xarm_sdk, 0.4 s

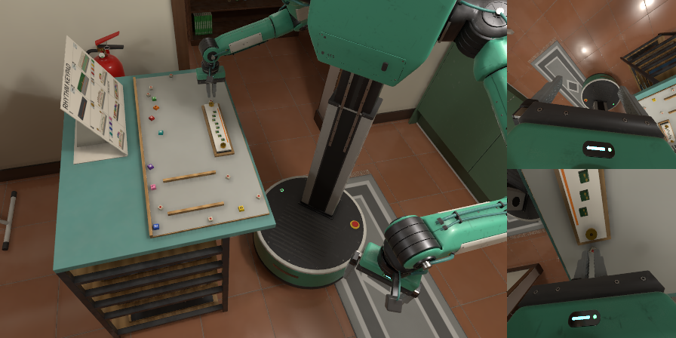R 46 -563 68, 0 0 -100, 67 -74 0, 10. L 629 245 303, 0 0 -100, 0 -100 0, 110. Base. Camera 1039 115 1063, -57 -26 -78, -48 87 6
right.set_servo_cartesian([45.6, -563.0, 67.5, -179.8, 0.2, 42.2])
right.set_gripper_position(80)
left.set_servo_cartesian([629.4, 245.4, 303.1, -179.7, 0.1, -0.1])
left.set_gripper_position(850)
base.move(0.0, 0.0, 0.0)

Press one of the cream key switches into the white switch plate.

right.set_servo_cartesian([42.8, -565.6, 46.9, -180.1, 0.0, 48.2])
left.set_servo_cartesian([629.4, 245.5, 303.1, -179.8, 0.2, -0.1])
